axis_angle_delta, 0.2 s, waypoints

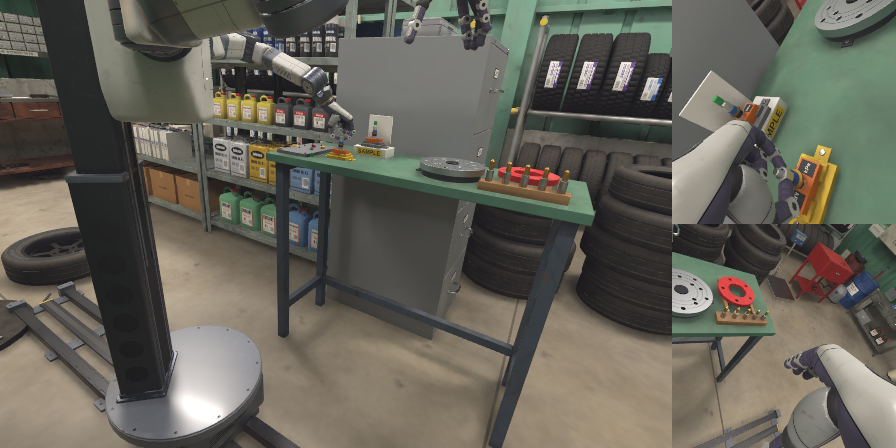R 555 -285 1214, 0 0 -100, 100 0 0, 96, tips 15 -12 123, 21 106 124, 4 106 125, -13 107 122, -28 104 102. L 538 328 944, -1 0 -100, -100 -10 1, 3, tips 18 -34 106, 18 -58 108, 7 -45 63, -10 -43 56, -22 -41 51. Base. Camera 230 -903 1129, 22 90 -38, 97 -22 5

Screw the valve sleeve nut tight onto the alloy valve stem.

right position: 0.0 -0.1 0.0
left position: 0.1 0.0 -0.1; rotation: 0.00 0.00 -1.00 21.5; gripper: 0.0; thumb: 0.0 -0.6 -0.3; index: 0.1 0.7 -0.3; middle: 0.0 0.0 0.0; ring: 0.0 0.0 0.0; little: 0.0 0.0 0.0
